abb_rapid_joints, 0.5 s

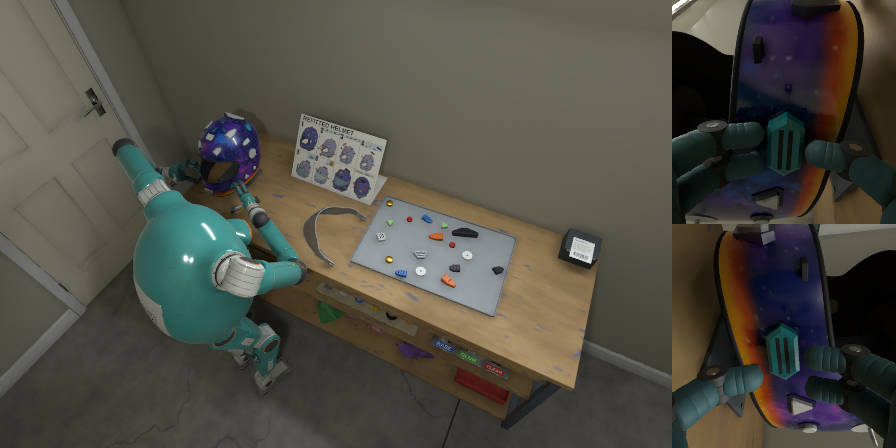R joints 50 4 -66 84 -159 4 -164, 353 318 901, 21 98 -2, 4 1 100, 27, tips 0 -23 129, 12 21 131, -12 22 131. L joints 27 95 -93 75 51 95 23, 302 519 901, 70 -71 1, 1 -1 -100, 27, tips 0 23 129, 12 -21 130, -12 -21 131. Torso joints 469. Base. Camera -188 -911 2211, 41 46 -79, 70 -71 -5
T_ROB_R: MoveAbsJ [50.0,4.0,-66.1,84.1,-159.0,4.1,-163.5], vmax, fine, tool0;
T_ROB_R: g_MoveTo 27.1;
T_ROB_R: Set_thumb [0.0,-22.7,129.3];
T_ROB_R: Set_index [11.5,21.4,131.1];
T_ROB_R: Set_middle [-11.5,21.5,130.6];
T_ROB_L: MoveAbsJ [26.7,94.9,-92.7,74.7,51.1,94.7,22.6], vmax, fine, tool0;
T_ROB_L: g_MoveTo 26.9;
T_ROB_L: Set_thumb [0.0,22.9,129.5];
T_ROB_L: Set_index [11.5,-21.2,130.4];
T_ROB_L: Set_middle [-11.5,-21.0,130.7];
Set_torso [468.7];
Set_base [0.0,0.0,0.0];

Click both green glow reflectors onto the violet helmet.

T_ROB_R: MoveAbsJ [51.2,24.6,-63.0,103.0,-143.7,13.0,-150.2], vmax, fine, tool0;
T_ROB_R: Set_thumb [0.0,-23.4,128.7];
T_ROB_R: Set_index [11.5,21.6,131.0];
T_ROB_R: Set_middle [-11.5,21.6,130.5];
T_ROB_L: MoveAbsJ [25.2,94.3,-92.9,71.8,51.4,97.4,23.4], vmax, fine, tool0;
T_ROB_L: g_MoveTo 27.4;
T_ROB_L: Set_thumb [0.0,23.4,129.4];
T_ROB_L: Set_index [11.5,-21.5,130.5];
T_ROB_L: Set_middle [-11.5,-21.2,130.1];
